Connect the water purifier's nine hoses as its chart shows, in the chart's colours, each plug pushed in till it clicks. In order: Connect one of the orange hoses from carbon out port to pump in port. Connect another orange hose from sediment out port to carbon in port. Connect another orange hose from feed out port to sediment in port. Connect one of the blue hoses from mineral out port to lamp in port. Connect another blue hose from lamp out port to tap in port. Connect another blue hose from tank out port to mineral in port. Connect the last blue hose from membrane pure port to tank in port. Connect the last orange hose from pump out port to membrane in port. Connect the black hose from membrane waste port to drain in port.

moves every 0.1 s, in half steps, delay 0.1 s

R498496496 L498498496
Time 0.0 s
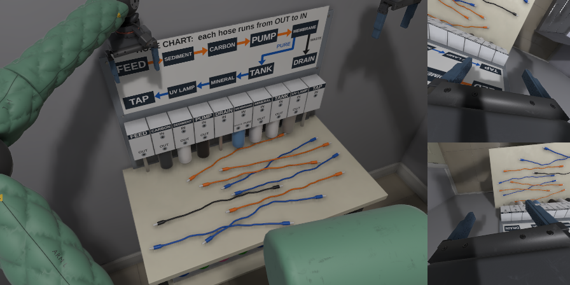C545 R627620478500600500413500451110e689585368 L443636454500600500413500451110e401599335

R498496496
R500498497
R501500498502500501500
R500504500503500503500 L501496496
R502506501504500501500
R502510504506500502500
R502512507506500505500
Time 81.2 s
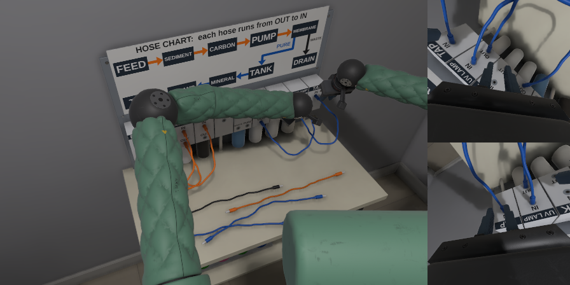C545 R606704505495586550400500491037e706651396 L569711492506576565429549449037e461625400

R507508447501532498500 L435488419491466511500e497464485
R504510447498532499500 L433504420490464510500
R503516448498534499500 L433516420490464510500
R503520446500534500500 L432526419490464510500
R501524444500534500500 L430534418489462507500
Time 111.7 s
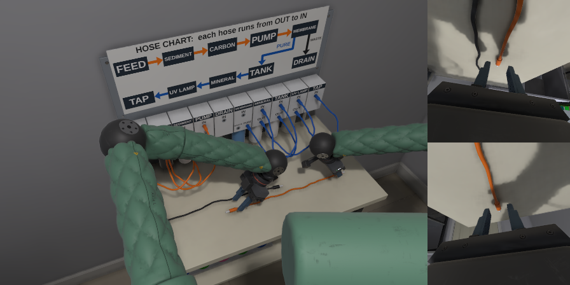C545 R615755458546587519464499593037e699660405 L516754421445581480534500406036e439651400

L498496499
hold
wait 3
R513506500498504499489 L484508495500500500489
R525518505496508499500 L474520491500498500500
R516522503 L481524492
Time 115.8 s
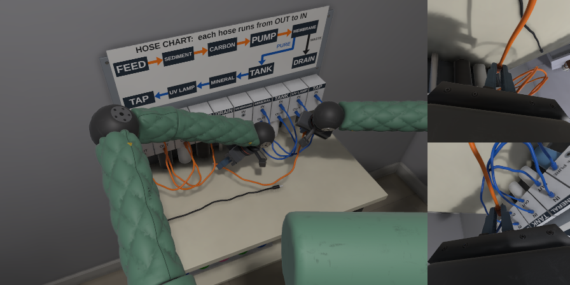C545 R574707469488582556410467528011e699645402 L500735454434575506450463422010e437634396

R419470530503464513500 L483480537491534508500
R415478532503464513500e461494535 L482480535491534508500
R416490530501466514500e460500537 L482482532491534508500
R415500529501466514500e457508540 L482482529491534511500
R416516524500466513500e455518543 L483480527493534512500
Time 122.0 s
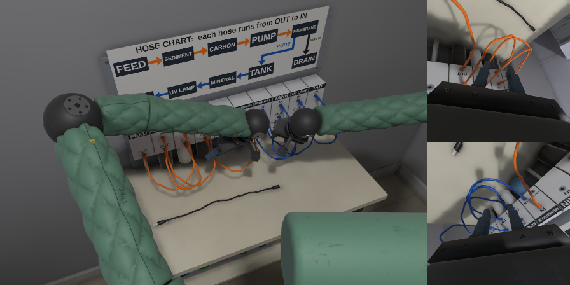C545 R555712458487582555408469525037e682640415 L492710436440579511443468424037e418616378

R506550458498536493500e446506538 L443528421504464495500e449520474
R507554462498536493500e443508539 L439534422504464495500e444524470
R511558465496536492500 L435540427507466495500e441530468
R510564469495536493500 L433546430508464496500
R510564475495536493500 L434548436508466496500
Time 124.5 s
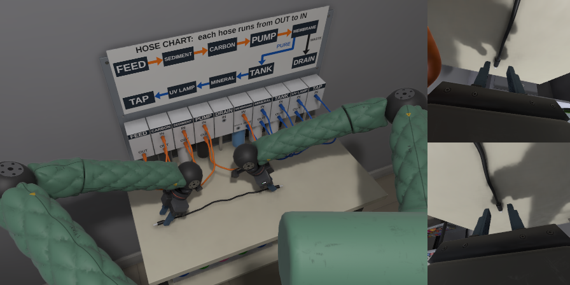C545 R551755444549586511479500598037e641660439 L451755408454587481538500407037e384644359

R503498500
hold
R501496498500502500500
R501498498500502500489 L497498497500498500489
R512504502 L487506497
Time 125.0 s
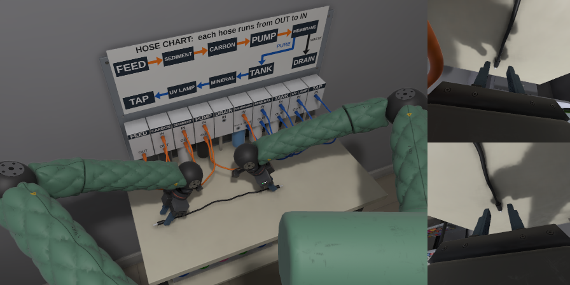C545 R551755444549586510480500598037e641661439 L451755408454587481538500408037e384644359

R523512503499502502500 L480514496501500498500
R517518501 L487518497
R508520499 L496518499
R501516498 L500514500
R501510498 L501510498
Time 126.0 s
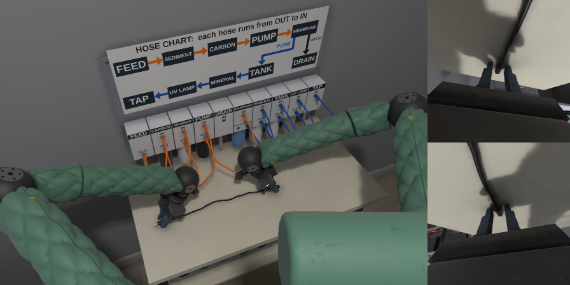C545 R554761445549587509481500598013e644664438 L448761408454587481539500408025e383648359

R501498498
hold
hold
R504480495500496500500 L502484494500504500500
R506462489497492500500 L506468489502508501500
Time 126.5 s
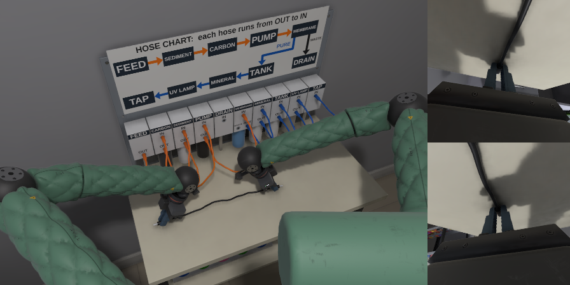C545 R554759444549587510479500598011e644663438 L448760408454587481537500407011e383647358

R512448479496486499500 L513462477504514501500
R518438468494478498500e518464491 L521462465504520501500e502476494
R519428461494472498500e517456488 L526460459504526501500
R517422463493468497500 L528458459506530502500
R507422475491466495500 L523450472506532502500
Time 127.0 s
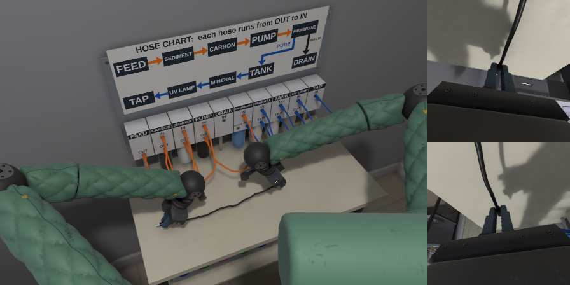C545 R559742436547587516458506591011e651652434 L454749399451587496517505402011e382639354

R496424492491466495500 L516442490504532501500
R484428507494466495500 L507438508504532501500
R475430518495466496500 L501432521506532499500e494458472
R466434526497466495500 L495428532506532499500
R461436533497464495500 L493424541506532499500
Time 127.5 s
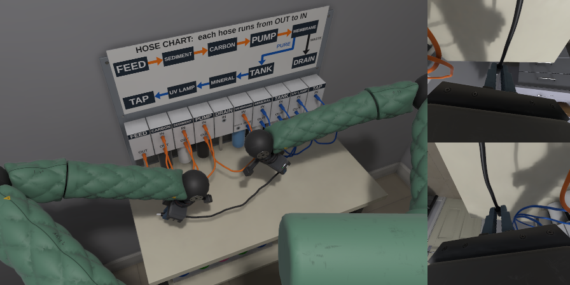C545 R553723439544586526431513571011e650640433 L455732403452586516486510402011e380628346

R457444537497466495500e469468503 L492428548503532500500
R453448542497466495500e468472505 L492426555503532500500
R450458539497464495500e464480507 L495432557506532499500
R449468538498464496500e462486508 L496438559507532498500
R450478537498466496500e461492510 L499444558504530498500
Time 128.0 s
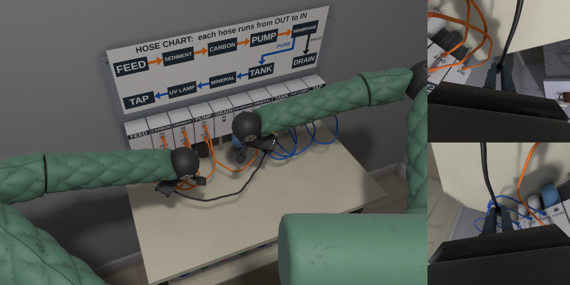C545 R540711450538585537412520544011e642632433 L453714418460586532457514411011e377621336

R450486534498466496500e461496510 L503450559504530498500
R451496535498464496500 L510456564504532498500
R454504535499464494500 L514462565505532497500e503500505
R460512537499464494500 L522466564505532497500
R464518538501464493500 L531468566505534497500
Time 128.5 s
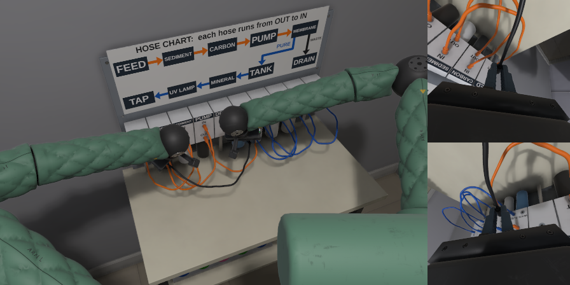C545 R526711461528584546404525512011e633631435 L456703436474585545433518428010e377618334

R476522542501466493500 L540476566504532495500
R483528546501466493500 L548480565504532495500
R493536553501466493500 L560484566505534494500e525508549
R502538555502466494500 L568486565505532494500
R510534552502470494500 L568490555504528495500
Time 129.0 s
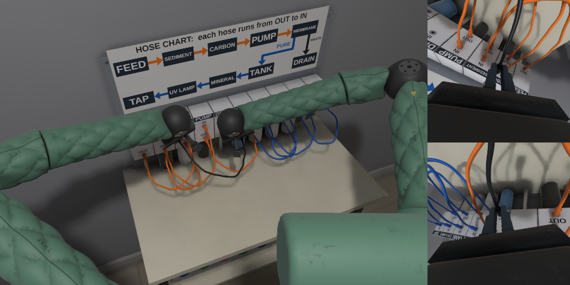C545 R522720475518582554407533481011e632636437 L469698455494584553415524453010e382619344

R513532544502476494500 L562494545503524497500
R512522533503482497500 L546494532503518497500
R508514522501488498500 L532496521503512497500
R504506508500494500500 L518496509501506498500e514506521
hold
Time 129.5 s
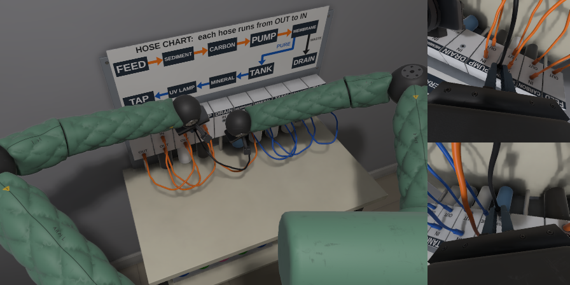C545 R524727483512581557412536468011e636639437 L480698463504584555410526466010e387621351

hold
hold
R501496498
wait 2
L501496496
hold
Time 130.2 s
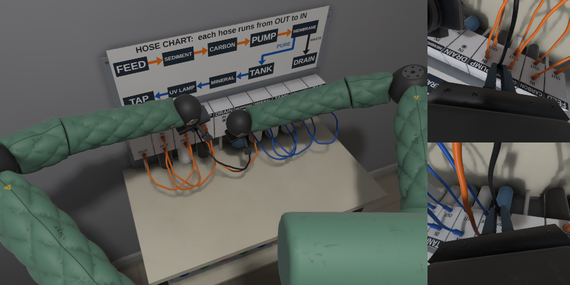C545 R524727483512581557412536468011e636639437 L480698463504584555410526466010e387620351

hold
hold
R496498505
R494498511
R494498513
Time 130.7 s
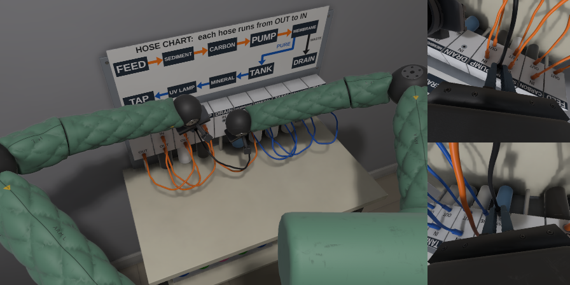C545 R524727484512581557412536468011e635639437 L480698463504584555410526466010e387620351

R495498516
R495498516503498500500
R495498516
R494498521503498503500
R491498524
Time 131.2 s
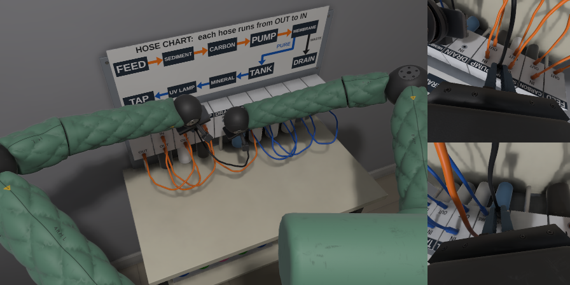C545 R522727488512581558412536468011e634640437 L481697463504584555410526466010e387620351

R490498525502500501500
R489498530500500500500e477506507
R490500531510496503500e489506504
R492502529519492508500e500514503
Re500512503
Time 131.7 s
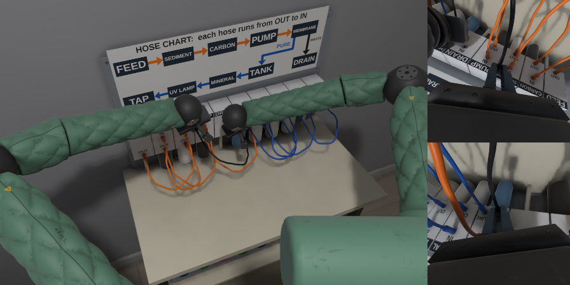C545 R522727489512580559413536468011e633640437 L481698463504584555410526466010e387621352

R493500525503498503500
hold
hold
hold
R497498510503498503500
R500498497502500501500
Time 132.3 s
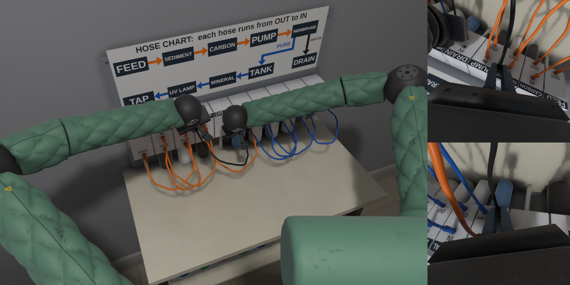C545 R522727489512581558413536468011e632640438 L481698463504584555410526466010e387621352

R502498494
hold
hold
hold
hold
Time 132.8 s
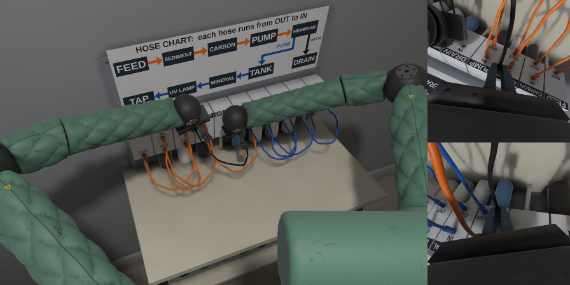C545 R522727489512581558413536468011e633639437 L480698463504584555410526466010e387620351

R499498494499500502512
hold
hold
R501496496
R501494496
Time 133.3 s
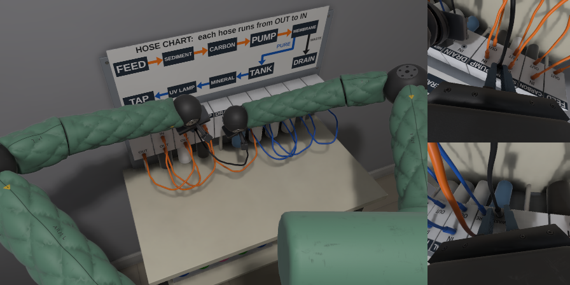C545 R522727489512581558412536468023e633639437 L480698463504584555410526466011e387620351

R499482489
R495468478
R483458463495496503500 L496500499500502503500
R475450454488494508500 L492504501498504506500
R490434458481494511500 L505506509497502507500
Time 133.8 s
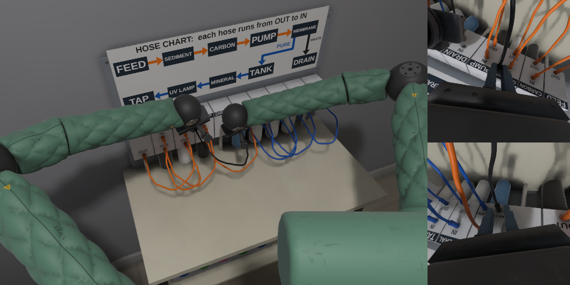C545 R519720483509583556412533465023e634635436 L480698463503584554409525467011e387620351

R515422469477496512500 L527508517497502507500
R551422485480500512500 L548508521498500509500
R575432496484502510527 L558506521499500507500
R588448502485500509500e586502467 L559508519498500506500e556500558
R594462504487498507500e587510465 L553510520499500504500e556502555
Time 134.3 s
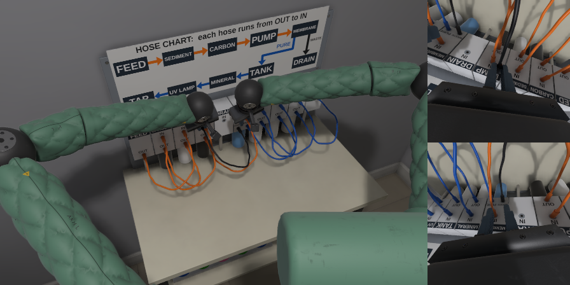C545 R530701478499591541410517459023e655632428 L489701469498585552407518467011e399618363

R597470507487496507500e586520464 L550514520499500504500e554508554
R599472508487496507500e584524463 L548518521499500504500e554514554
R595474507488496506500e574526462 L545520518499498504500e549516550
R593470506486496504500e566524463 L543522517499498504500e551516549
R583470506486496504500e555520467 L538522513499500504500
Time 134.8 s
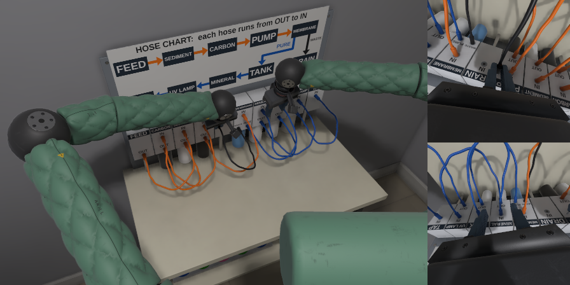C545 R557694480492596528411506454050e681637415 L503706475493586551407513466011e412618375

R567474503491498505500e543516473 L532518511
R547478502 L522514508
R533482501497500500500 L513508503500500500500
R514490499 L506502499
hold
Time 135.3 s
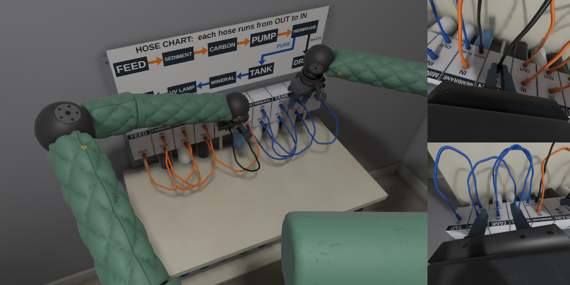C545 R572689482488597522412500453050e689639409 L510711478492586550406511466011e418620380

hold
hold
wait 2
R498496496 L497494497
R497496495
L498496496
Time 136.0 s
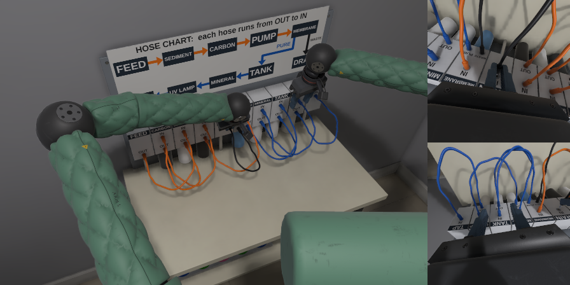C545 R572689482488597522412500453050e690639409 L510711478492586550406511467011e418620380

hold
hold
L495500506499498502500
L491502514
L490500515500498500500
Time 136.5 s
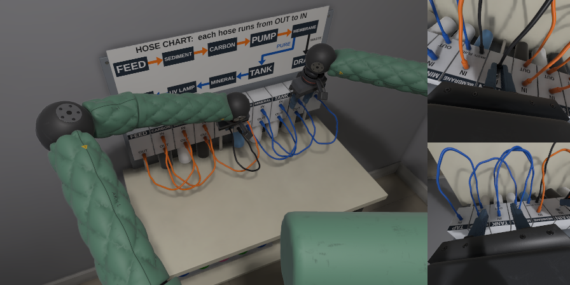C545 R572689482488597522412500453050e689639409 L510711479491586550407510466011e419621381

L490498515
L490496515
L492496517
R498496499 L488498521504500501500
L487498526
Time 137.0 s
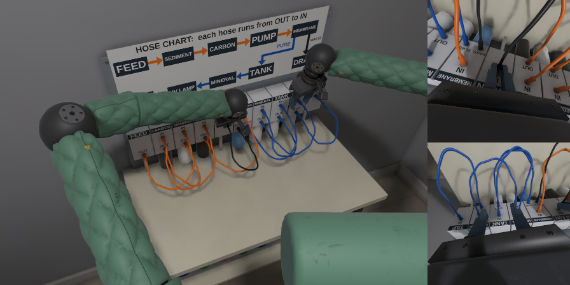C545 R572689481488597522412500453050e689639409 L508712483491587549407510465011e419622382

L487498526503500500500
L485498531501498498500
L486500533510498503500
L486502533522498508500
L487502528517500504500e514500509
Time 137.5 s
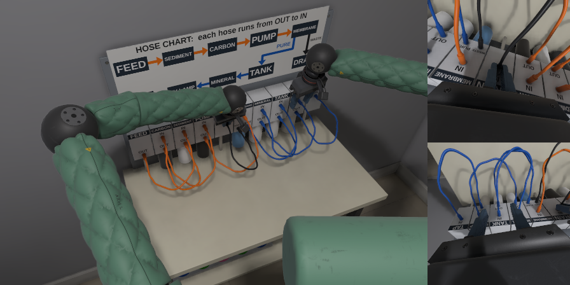C545 R572688481488597522412500453050e689639409 L508712484490587549407509465011e420623382

L487498526506500499500e509506508
hold
L487498526507500501500
hold
hold
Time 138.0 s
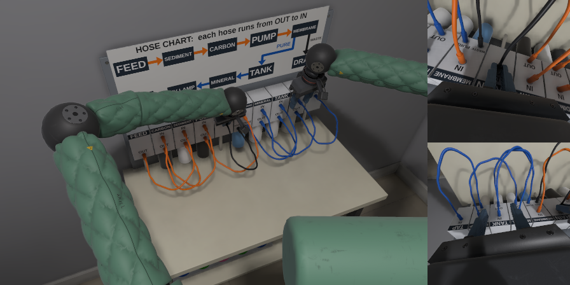C545 R572689482488597522412500453050e689639410 L508712484491587549407510465011e420622382

L494498511504500501500
L498498496503500500500
L499498494
hold
L499496494
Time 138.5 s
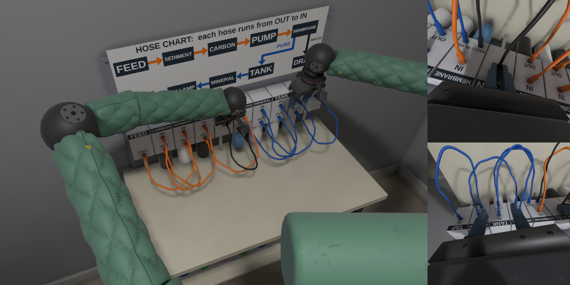C545 R572689483488597522412500453050e689639409 L507712484491587549407510465011e419621381

hold
L499496494500500500512
hold
hold
hold
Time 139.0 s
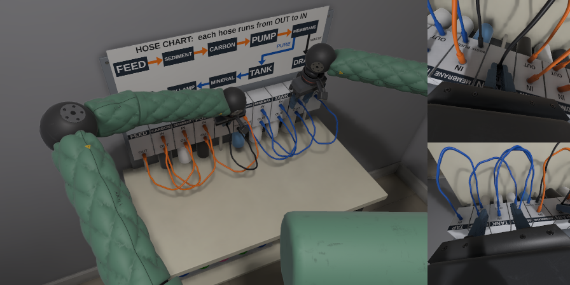C545 R572689482488597522412500453050e689639409 L508712484491587549407510465023e419621381

L499494494
L500484490
L501468480
L499456463494504501500
L496448445486508501500
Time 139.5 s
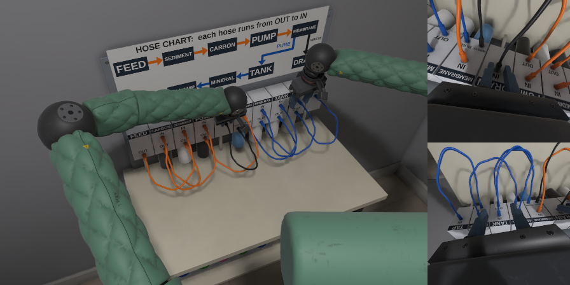C545 R572689482488597522412500453050e689639409 L508707481491587549407510466023e417618378

L491442431479512501500
L489440422473514501500e479480475
L488446426473512501500e484482479
L489454437476510501527
L491466454483508502500
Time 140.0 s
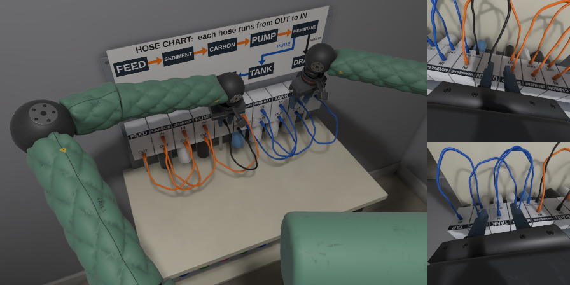C545 R572689482488597522412500453050e689639409 L506693463494595531403502475023e410611369

L494476467487506503500
L497486482
hold
hold
hold
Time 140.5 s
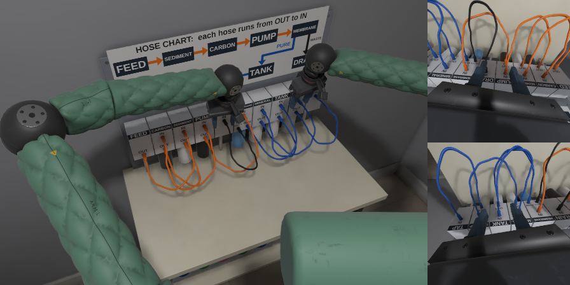C545 R572689482488597522412500453050e689639409 L505689457494597523402499478050e409610368

hold
hold
hold
hold
hold
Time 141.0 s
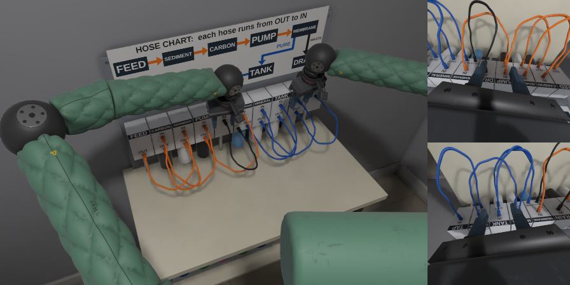C545 R572689482488597522412500453050e689639409 L505689457494597523402499478050e409610368

hold
hold
hold
hold
hold
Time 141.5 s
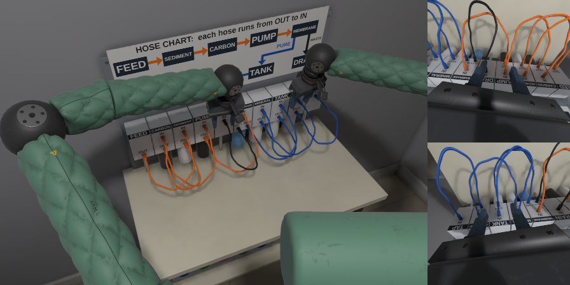C545 R572689482488597522412500453050e689639409 L505689457494597523402499478050e409610368

done
